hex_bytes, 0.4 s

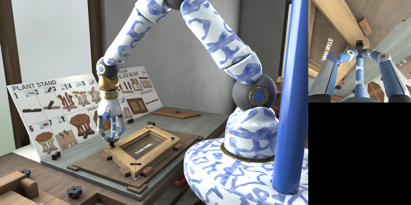R -151 328 845, 1 100 6, -88 -3 48, 8, tips 0 -12 146, 10 6 146, -10 6 146. Base. Camera 1209, 0 23 97, 100 1 0

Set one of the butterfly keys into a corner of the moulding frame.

8087F481C800800800FFF80080080080F7F1804800800800800800800
